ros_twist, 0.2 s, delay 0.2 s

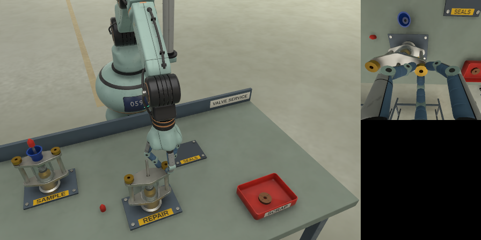R 602 -64 975, 1 -1 -100, 50 87 0, 23, tips 0 -19 146, 17 10 146, -17 9 146. Base. Camera 1126 -243 1566, -73 31 -61, 40 92 0

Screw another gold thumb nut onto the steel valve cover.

twist: {linear: {x: 0.000, y: 0.000, z: -0.018}, angular: {x: 0.00, y: 0.00, z: 0.00}}
gripper: {position: 0.008}
thumb: {thumb_x: 0.000, thumb_y: 0.000, thumb_z: 0.000}
index: {index_x: 0.000, index_y: 0.000, index_z: 0.000}
middle: {middle_x: 0.000, middle_y: 0.000, middle_z: 0.000}
cmd_vel: {linear: {x: 0.000, y: 0.000}, angular: {z: 0.00}}
